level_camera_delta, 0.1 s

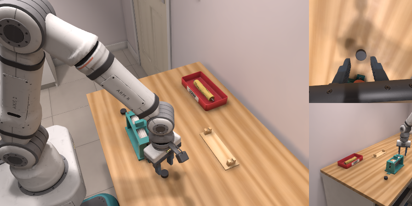R -14 692 453, 0 100 1, -74 1 -67, 41. Base. Camera 750, -4 68 74, 100 7 0

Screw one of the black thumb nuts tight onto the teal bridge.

R500506500500500500500 B500500500
